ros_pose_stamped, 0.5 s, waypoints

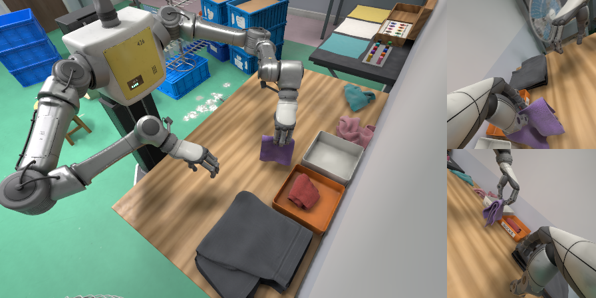R 561 -154 943, 20 7 -98, 92 33 21, 61, tips 12 12 134, 25 89 135, 7 89 135, -11 90 131. L 717 87 963, 3 -6 -100, -47 88 -7, 5, tips 18 -44 133, 25 -64 135, 7 -66 135, -11 -61 131. Base. Camera 917 -448 1601, -41 47 -78, 80 59 -7
right_pose: {position: {x: 0.5611, y: -0.1538, z: 0.9430}, orientation: {x: 0.572, y: 0.813, z: 0.086, w: 0.061}}
right_gripper: {position: 0.0607}
right_thumb: {thumb_x: 0.0123, thumb_y: 0.0125, thumb_z: 0.1342}
right_index: {index_x: 0.0249, index_y: 0.0893, index_z: 0.1354}
right_middle: {middle_x: 0.0067, middle_y: 0.0894, middle_z: 0.1355}
right_ring: {ring_x: -0.0111, ring_y: 0.0898, ring_z: 0.1312}
left_pose: {position: {x: 0.7172, y: 0.0874, z: 0.9629}, orientation: {x: -0.242, y: 0.970, z: -0.033, w: 0.007}}
left_gripper: {position: 0.0048}
left_thumb: {thumb_x: 0.0176, thumb_y: -0.0439, thumb_z: 0.1325}
left_index: {index_x: 0.0252, index_y: -0.0644, index_z: 0.1348}
left_middle: {middle_x: 0.0071, middle_y: -0.0656, middle_z: 0.1348}
left_ring: {ring_x: -0.0109, ring_y: -0.0610, ring_z: 0.1310}
base: {forward: 0.0000, left: 0.0000, turn_left: 0.000}

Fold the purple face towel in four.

right_pose: {position: {x: 0.5612, y: -0.1539, z: 0.9429}, orientation: {x: 0.572, y: 0.813, z: 0.085, w: 0.061}}
right_gripper: {position: 0.0612}
right_thumb: {thumb_x: 0.0121, thumb_y: 0.0124, thumb_z: 0.1342}
right_middle: {middle_x: 0.0066, middle_y: 0.0899, middle_z: 0.1355}
right_ring: {ring_x: -0.0110, ring_y: 0.0900, ring_z: 0.1312}
left_pose: {position: {x: 0.7232, y: 0.0958, z: 0.9727}, orientation: {x: -0.277, y: 0.960, z: -0.042, w: 0.013}}
left_gripper: {position: 0.0000}
left_thumb: {thumb_x: 0.0186, thumb_y: -0.0549, thumb_z: 0.1285}
left_index: {index_x: 0.0235, index_y: -0.0568, index_z: 0.1320}
left_middle: {middle_x: 0.0067, middle_y: -0.0613, middle_z: 0.1330}
left_ring: {ring_x: -0.0109, ring_y: -0.0613, ring_z: 0.1309}
base: {forward: 0.0001, left: 0.0001, turn_left: 0.000}
